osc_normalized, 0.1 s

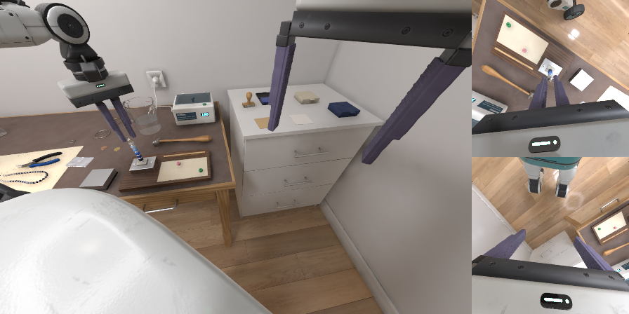R 368 51 309, 0 0 -100, 0 100 0, 128. L 281 541 166, -1 0 -100, -99 12 1, 17. Camera 138 45 450, 60 40 -69, 55 -83 0

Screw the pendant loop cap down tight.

[0.000, 0.000, 0.000, 0.000, 0.000, 0.000, -1.00, 0.000, 0.000, 0.000, 0.000, 0.002, 0.006, 0.73]
